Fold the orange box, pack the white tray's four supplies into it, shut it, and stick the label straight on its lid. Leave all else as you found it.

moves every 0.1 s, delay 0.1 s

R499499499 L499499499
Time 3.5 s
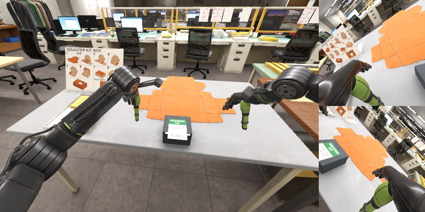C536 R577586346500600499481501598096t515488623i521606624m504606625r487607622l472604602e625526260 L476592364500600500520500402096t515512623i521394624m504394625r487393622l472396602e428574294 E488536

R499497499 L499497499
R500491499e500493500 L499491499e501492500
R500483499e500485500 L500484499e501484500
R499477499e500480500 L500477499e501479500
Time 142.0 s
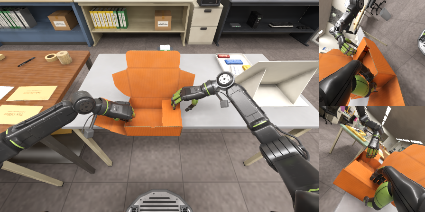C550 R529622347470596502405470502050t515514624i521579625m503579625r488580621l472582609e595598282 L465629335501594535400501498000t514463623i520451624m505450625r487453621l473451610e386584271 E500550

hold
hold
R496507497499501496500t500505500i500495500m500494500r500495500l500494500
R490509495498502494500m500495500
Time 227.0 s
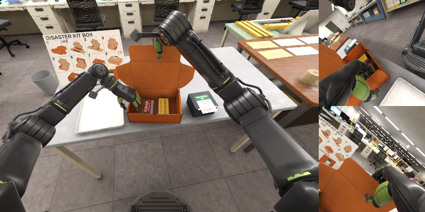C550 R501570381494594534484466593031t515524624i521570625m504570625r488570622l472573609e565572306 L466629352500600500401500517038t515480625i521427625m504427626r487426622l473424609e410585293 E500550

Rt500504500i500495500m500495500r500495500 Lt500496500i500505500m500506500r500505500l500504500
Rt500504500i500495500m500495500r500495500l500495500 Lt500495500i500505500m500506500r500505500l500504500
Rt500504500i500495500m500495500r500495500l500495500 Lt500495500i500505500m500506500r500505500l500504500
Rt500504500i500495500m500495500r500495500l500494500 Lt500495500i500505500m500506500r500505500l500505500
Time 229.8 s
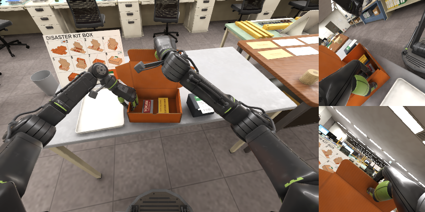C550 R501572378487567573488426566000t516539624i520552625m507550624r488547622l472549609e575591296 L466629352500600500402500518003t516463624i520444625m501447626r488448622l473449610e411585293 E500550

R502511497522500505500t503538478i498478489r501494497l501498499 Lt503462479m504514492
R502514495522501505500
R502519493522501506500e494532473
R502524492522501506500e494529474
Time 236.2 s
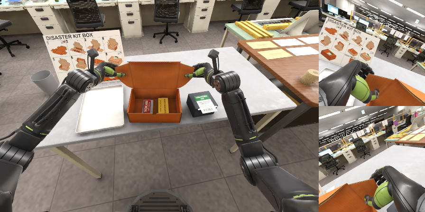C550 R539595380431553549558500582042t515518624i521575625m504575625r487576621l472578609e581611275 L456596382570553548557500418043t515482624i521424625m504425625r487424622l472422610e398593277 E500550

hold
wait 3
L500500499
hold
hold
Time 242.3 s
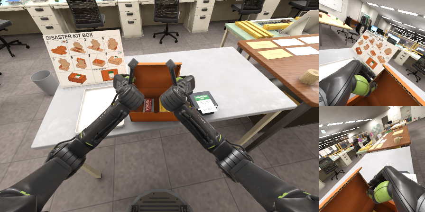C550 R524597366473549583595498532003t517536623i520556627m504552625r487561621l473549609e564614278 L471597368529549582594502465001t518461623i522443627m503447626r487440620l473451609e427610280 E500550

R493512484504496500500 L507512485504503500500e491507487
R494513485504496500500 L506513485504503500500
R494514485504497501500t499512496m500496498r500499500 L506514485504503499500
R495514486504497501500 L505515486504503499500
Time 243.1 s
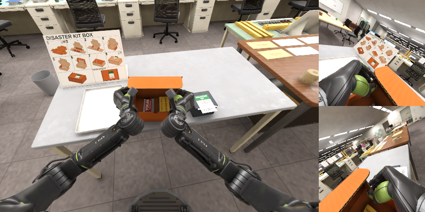C550 R524607356473536589594493532002t515535624i520556627m504550624r487560621l473549609e570621264 L470607358530536588593507465000t517462623i521445626m503449625r487440620l473451609e421616267 E500550

R500515490503498500500 L500518489503502500500e490502486
R500514491504498501500t501513496i499483494m500501501 L500517491503502500500
R499509494m500499499r500499500 L500512494502502500500t498490497i501516493m501504498
hold
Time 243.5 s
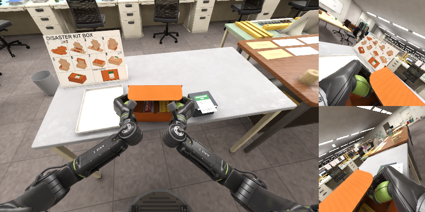C550 R525613353472531591594491532001t514535624i519554626m504550624r487559621l475548609e573622259 L469612355531531590593509465000t517463623i517448625m504451624r487440620l473451609e417617263 E500550

Rt502513496i500484494r500499500l496501500 L502503498499501500500
Lt497489497i503514494m500502499
Rt502510497i501487496l496501501
R498500498t500504499i501496499m500500501l499500500
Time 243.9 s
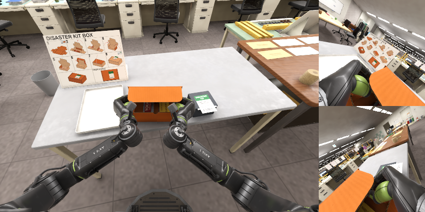C550 R525613353472531591594491532001t514535624i519554626m504549623r487558621l475549609e573622259 L469613355531532590593509465000t517463624i520448625m504451624r487440620l473451609e417617263 E500550

R499500498t500499500i500502500m500501500r500502500l500501500 Lt496489496i500513494
R500500499t499497500i499503500m500504500r500504500l500502500
R501500497t499495500i499506501m500506500r500506500l500505500
R502500487t500483500i499520499m500519501r500516500l498523501
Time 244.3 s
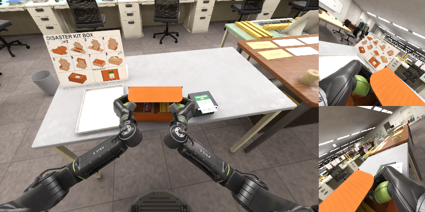C550 R526613352471532590594492533008t514532624i519556627m504553624r487562621l475551609e574622258 L469613355531532589593509465000t517463624i520448625m504451624r487440620l473451609e418617263 E500550

R502500476t500471500i500536495m500530502r500521501l498532501 Li499515493
R502499470t501481500i501532492r500514501l498523501
R504498472498499499500t501493500i502515497m500515500r500509500l499514499
R519494487489495496500i502498502m500504500l499506499
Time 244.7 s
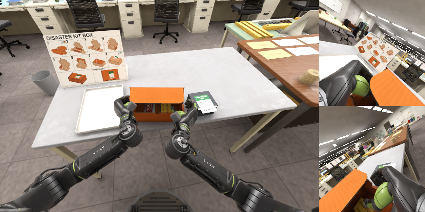C550 R527613341470533590594492534064t515508624i520592622m504583626r487581622l473582610e577624251 L470613355532532589593509464000t515463624i517449624m504450624r487440620l473451609e418617263 E500550

R533489502480490493500t500502500i501492503e536484512
R538483511476485489500e544474525
R535481514478482485500i500497501e543469528
R523478513487480480500e538467525
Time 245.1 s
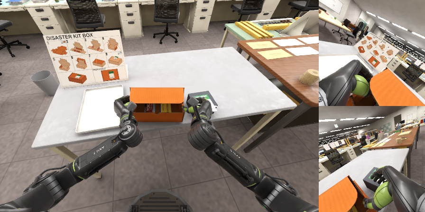C550 R541608343463564567583491555058t515510624i521584625m504583626r487584622l472586609e594614258 L470613355532532589593509464000t515464624i517449624m504451624r487440620l473451609e417617263 E500550

R511477511496478477500e533468519 Lt497488496m501501500
R502478510503477476500e529470513
R498479509507477476500e525473509
R495480509509478476500e522474507
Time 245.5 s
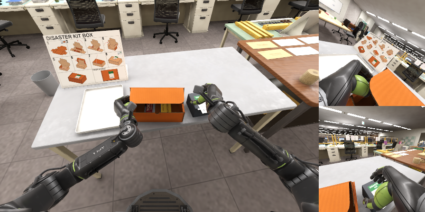C550 R544601347467576556558469576058t515510624i521584626m504583626r487584622l472586609e604604264 L470613355532532589593509464000t515464624i517449624m504450625r487440620l473451609e417617263 E500550

R494480508510477477500
R494480508510477477500
R494480508510477477500
R493480508510477477500
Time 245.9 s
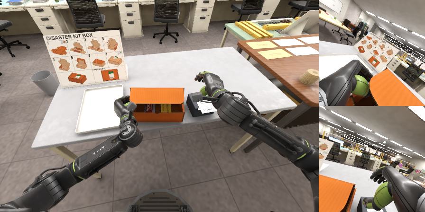C550 R541591352476578557508443582058t515510624i521584626m504583626r487584622l472586609e615589267 L470613355532532589593509464000t515464624i517449624m505450625r487440620l473451609e417617263 E500550

R491480507510477477500
R485480506510476478500
R476480503509477480500
R461487495505484490500e488490524 Lt496488496i503513495
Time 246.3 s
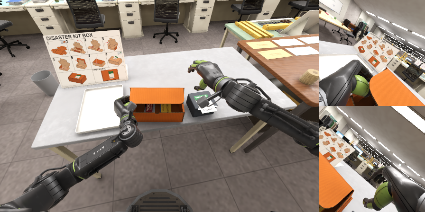C550 R535583355482577561461438568058t515510624i521584626m504583626r487584622l472586609e618578272 L470613355532532589593509464000t515464624i517449624m505450625r487440620l473451609e417617262 E500550

R447495488500492499500
R441499484496497504500
R441500483495498507500 Li498510495m499500500
R444501484496499507500 Lt497486495i497509496
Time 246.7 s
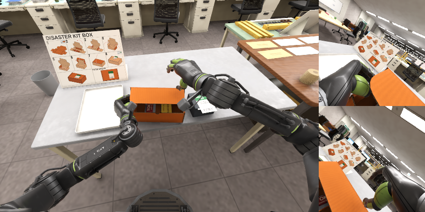C550 R514582350476578557457438566058t515510624i521584626m504583626r487584622l472586609e609581282 L470613355532532589593508464000t514465624i523450625m505451625r487440620l473451609e417617262 E500550

R450504486496501506500e456517521
R470511494495504503500 Li499511495
R490518502494507499500
R500522506494508497500
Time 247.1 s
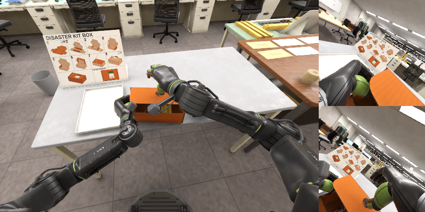C550 R497587347474582552464442573058t515510624i521584626m504583626r487584622l472586609e590590291 L470613355532532589593508464000t514464624i520450625m504450625r487440620l473451609e418617262 E500550

R501521506495508497500
R501513504497505498500
hold
Rt500497501 Lt499487495m501503498
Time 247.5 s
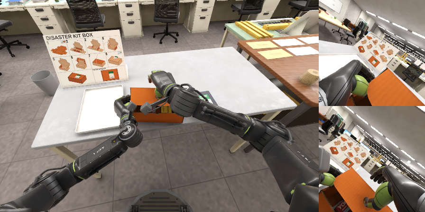C550 R498593349480585549468447579056t515513624i521584626m504583626r487584622l472586609e586592291 L470613355532532589593508464000t514464624i520450625m504450625r487440620l473451609e417617262 E500550

R500501499500500500500
Rt500496501
Rt500496500 Lt499489497i500508497
R501501500 L499499499t500496499i500503499m500501500
Rt501496500 L498499499t500501500i500499500m500499500r500499500l500499500
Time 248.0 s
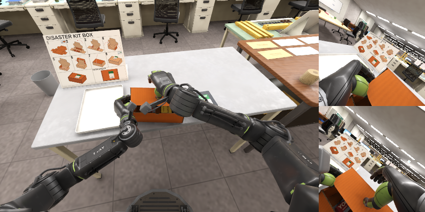C550 R498593349480585549468447579057t515511625i521584626m504583626r487584622l472586609e586592291 L470613355532532589593509464000t514465624i521450625m504451624r487440620l473451609e417617262 E500550

Rt501496500 L497499499t500503500i500497500m500496500r500496500l500496500
L497499497t499504499i500494500m500494500r500494500l499495500
Rt500497499 L497499487t500505499i500490500m500489501r500495501l499486501
Rt499498499 L497499475i500491500m500490501r500500501l500489500
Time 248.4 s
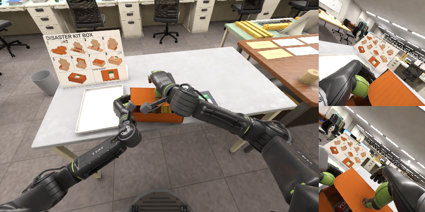C550 R498593349480585549468447579059t516509625i521584626m504583626r487584622l472586609e586592291 L469613354532532589593509464010t514471624i521446625m504446624r487435621l472447609e416617261 E500550

L498499469t501502500i500494501r500503501e491501484
L495498472498501501500l501496500e487498486
Rt499500500 L482494487489505504500t501498500l500498500e473486496
L469490501479511508500t500495500e458471508
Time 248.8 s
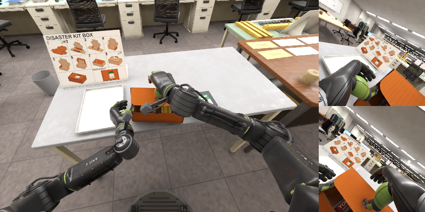C550 R498594349480585549468447579060t515508624i521584626m504583626r487584622l472586609e586592291 L466613342533536587592508462021t515474624i521438626m504438625r487437622l473436609e409615256 E500550

L465486510475515513500e454460516
R500499500 L469487512476518517500e459456519
Rt499501501 L478487514480519520500e469458520
Rt499502501 L485490515484520523500
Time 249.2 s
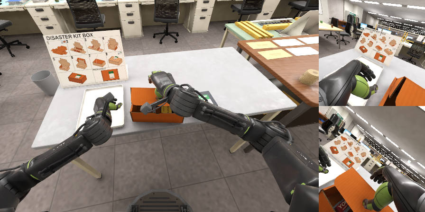C550 R498594349480585549468447579060t515508624i521584626m504583626r487584622l472586609e587592291 L453609346538570561579510439016t515469624i521438626m504438625r487437622l472436609e392598263 E500550

L491491516488521525500
Rt500503500 L494493516491521526500
L497494516493522527500
L499494516494522527500
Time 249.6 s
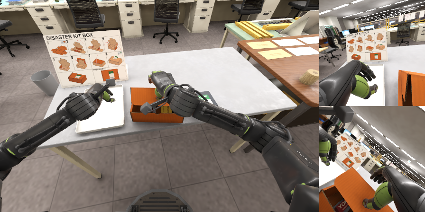C550 R498594349480585549468447579059t515509625i521584626m504583626r487584622l472586609e587592291 L448607353522590538550523416016t515469624i521438626m504438625r487437622l472436609e389587271 E500550

Rt500503500 L501494517495522526500
L502495517495523526500
L502496516495523526500
L503496516496523525500
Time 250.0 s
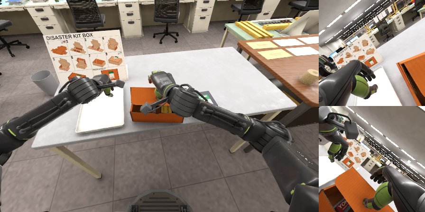C550 R498594349480585549468447579058t515510625i521584626m504583626r487584622l472586609e587592291 L447606360496596527508527404016t515469624i521438626m504438625r487437622l472436609e391580279 E500550

Rt500502500 L506497518496525524500
Rt500502499 L508497520496526523500e509483519
L513497524496528519500
L519498528495529514500
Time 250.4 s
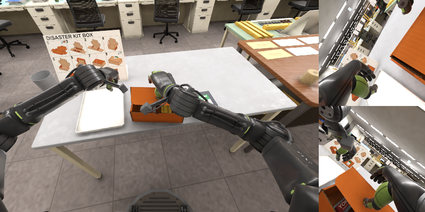C550 R498594349480585549468447579057t515511624i521584626m504583626r487584622l472586609e587592291 L448605369472592527464516408016t515469624i521438626m504438625r487437622l472436609e395573287 E500550

Rt500501500 L529500534493530506500
L537501538491530498500
Rt500500501 L540502535491527493500
L539503531492523492500
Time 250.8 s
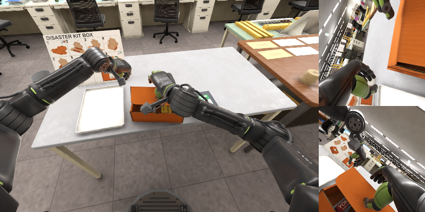C550 R498594348480585549468447579057t515511624i521584626m504583626r487584622l472586609e586592291 L462606384479594527427503432016t515469624i521438626m504438625r487437622l472436609e409569299 E500550

L543507523492520492500
L551514513492516493500
Rt500499500 L556520504493513495500
L557523497493510496500
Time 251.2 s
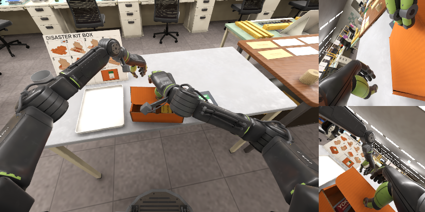C550 R498593348480585549468447579057t515511625i521584626m504583626r487584622l472586609e586592291 L482611392496598518412505454016t515469624i521438626m504438625r487437622l472436609e433568308 E500550

L547525494494506497500
L528526493497503499500
L512527493499502500500
Rt500498500 L503528492
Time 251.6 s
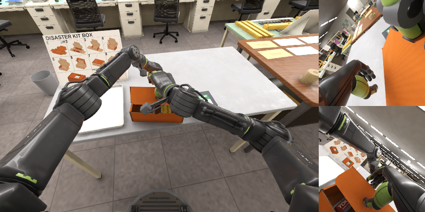C550 R498593348480585549468447579057t515511625i521584626m504583626r487584622l472586609e586592291 L498621390500599511408504461016t515469624i521438626m504438625r487437622l472436609e447569309 E500550

Rt500498500 L500521493
Rt500498499 L499510496
L500501498
hold
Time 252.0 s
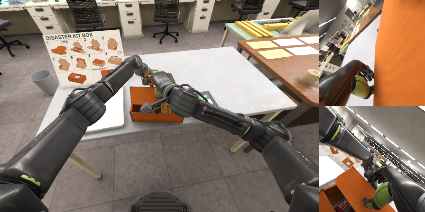C550 R498594348480585549468447579058t515510624i521584626m504583626r487584622l472586609e586592291 L500630388500599511408504462016t514468624i521438626m504438625r487437622l472436609e449574308 E500550

Lt501501501
R501503499499501500500
R504508500497502499500
R505513501495503498500t499499501 Lt502500500
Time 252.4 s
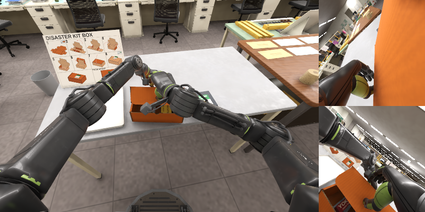C550 R498595348481586548469448580058t515510624i521584626m504583626r487584622l472586609e586593291 L500630388500599511408504462017t514469625i521438626m504438625r487437622l472436609e449574308 E500550

R505514502494503497500
R503514504494501497500 Lt502499500
R501513506494500498500
R500514508495500498500 Lt502500500
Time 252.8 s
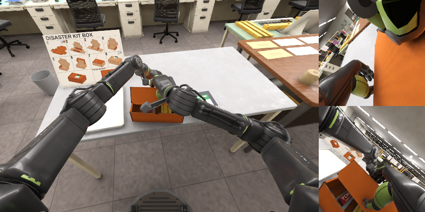C550 R500601350485590540469457585060t516509625i521584626m504583626r487584622l472586609e585593291 L500630388500599510408504462016t514469624i521438626m504438625r487437622l472436609e449574308 E500550

R500513509496500498500t499504500m500499500r500495500l500495500
R500513506t500508500i500497500m500498500 Lt503500500
R500514500e502504496
R500516496i500496500e503505495
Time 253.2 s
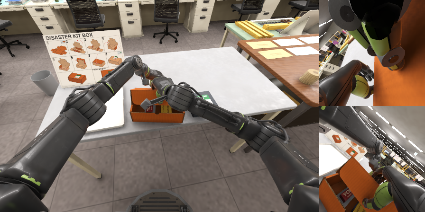C550 R500607352487593536469462587057t516511625i521584626m504582626r487579622l472581609e585593291 L500630388500599510408504462016t515469624i521438626m504438625r487437622l472436609e449574308 E500550

R500517496500500500500i500497500
R499517496498500499500t499505500
R500517497495500498500t499503500i500498500
R501513497493500497500t498502500i500499500
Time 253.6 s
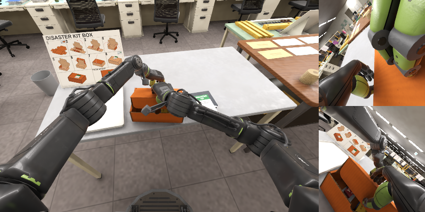C550 R500613351487593534469463588058t516510625i521584625m504583626r487579622l472581609e585596289 L499630388500599510408504462016t515468624i521438626m504438625r487437622l472436609e449574308 E500550

R503505497490500496500m500499500
R504500494490500496500t498508499i500498500m500497499
R503499488493500497500t498510499
R501501484t498509499i500496500 Lt501501500
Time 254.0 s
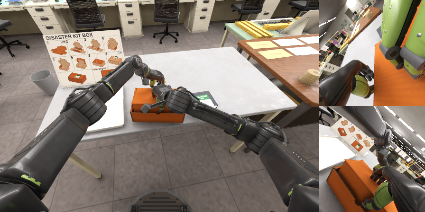C550 R501615348492597523467475591063t516508625i521586625m504586625r487579622l472581609e584594291 L500630388500599510408504462016t516468624i521438626m504438625r487437622l472436609e449574308 E500550

R500503483499500500500t499507500i500495500m500495500
R499506486502500501500t500505500i500494500m500497500r500505500l500503500 Lt500501500
R499511490506500502500t500495500i501500500m500500501l500505500
R500516492509500503500i500501500
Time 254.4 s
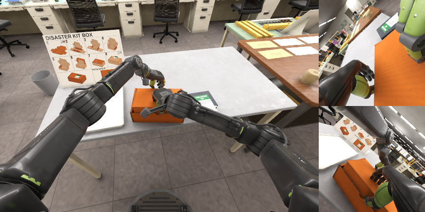C550 R501617343491596525468474591050t515517624i521582625m504583625r487581622l472583609e586597287 L500630388500599511408504462016t517469624i521438626m504438625r487437622l472436609e449574308 E500550

R500517494510500504500t500494500m500501500e509513483 Lt499500500
R499517495509500503500
R499517497507499502500 Lt499500500
R499514498504499502500m501498500
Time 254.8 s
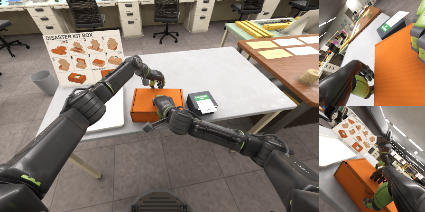C550 R501624342487592538469460586059t515511624i521584625m504585625r487584622l472586609e588603281 L500630388500599511408504462016t516469624i521438626m504438625r487437622l472436609e449574308 E500550

R499507498m501497500
hold
Ri500499500m501495501
hold
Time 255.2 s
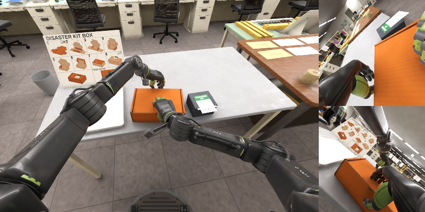C550 R501625342485590542470456585060t515510624i521584625m504586625r487584622l472586609e589604279 L500630389500599511408504462016t515469624i521438626m504438625r487437622l472436609e449574308 E500550

Rm501494501
Ri500499500
R501493498t500512500i500488500m500487500r500488500l500489500 L498485501t500512500i500488500m500488500r500489500l500488500
R505471497499500500500m500488500 L495460504
R518460496502501500500t500511500i500488500m500488500r500488500l500490500e516483506 L487444501500501500500r500491500e481475507
R536468492504502501500t500503500i500498500m500499500r500496500e533483492 L478444493499504501500l500497500
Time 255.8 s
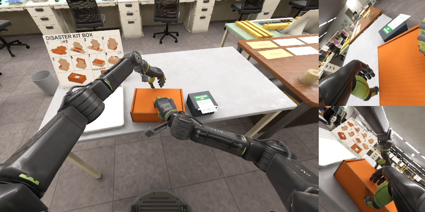C550 R503617341485590541470456585038t515520624i521573625m504575625r487573622l472575609e592600280 L498619390500599511408504462037t515479624i521427626m504427625r487427622l472425609e444568309 E500550

R549481489506503502500t501516496i500491498m500496499r500497500l500496500e545485476 L466458482497508502500
R554489489507503502500t500503500i500498500m500496500e549484466 L457476472496512502500
R555492490507503502500t501510498i500493499m500495500e548480460 L450488466495514502500
R554494490507504502500t499495502i500502501m500498501e546475457 L447493464495515502500
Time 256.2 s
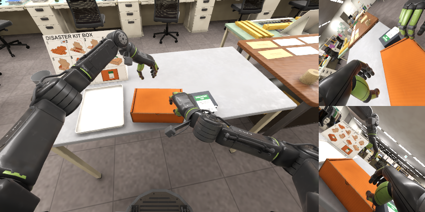C550 R524610337485585550475448582024t515530623i521567625m504569625r487569622l472571609e613592267 L482604381498600507403500475040t515481624i521426626m504426625r487426622l472423609e426565307 E500550

R554494490507504502500 L447493464495516503500
R555493490507503502500 L448494464495516503500
R555495489507503502500 L460495472496512502500
R555497489508504502500t500499500 L480498486
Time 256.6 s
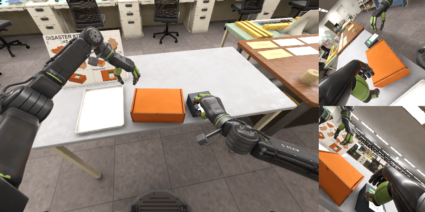C550 R549607333485579559481439577027t515526625i521568626m504568626r487569622l472571609e630577246 L460601367495600502400495497040t515481624i521426626m504426625r487426622l472423609e410566301 E500550

R546508490509503502500
R530526492511502502500
R517534493510501502500
R506521495506500502500
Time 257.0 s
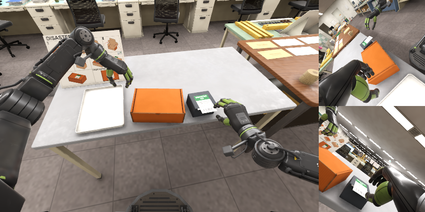C550 R566614330486570570486428568028t515526624i521568626m504568626r487569622l472571609e633571236 L458601365495600501400495499040t515481624i521426626m504426625r487426622l472423609e410566301 E500550

hold
hold
hold
R500499499
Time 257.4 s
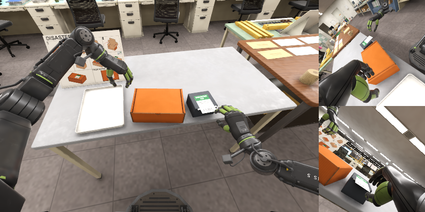C550 R567617329485567573487426566028t515525624i521568626m504568626r487569622l472571609e632572236 L458601365495600500400495499040t515481624i521426626m504426625r487426622l472423609e410566301 E500550

hold
L498500499
hold
hold
hold
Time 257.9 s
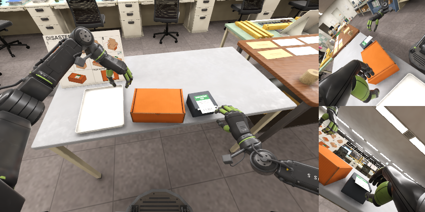C550 R567617329485567573487426566028t515525624i521568626m504568626r487569622l472571609e632572235 L457601365495600500400495499040t515481624i521426626m504426625r487426622l472423609e410566301 E500550

R496508504
R493516509500501500500
R492516515
R493510520
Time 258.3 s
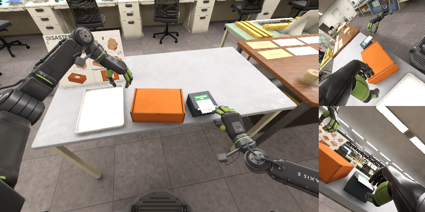C550 R565623333485567573487426566028t515525624i521568626m504568626r487569622l472571609e629580237 L457601365495600500400495499040t515481624i521426626m504426625r487426622l472423609e410566301 E500550

R494505523
R494501522
R496499513
hold
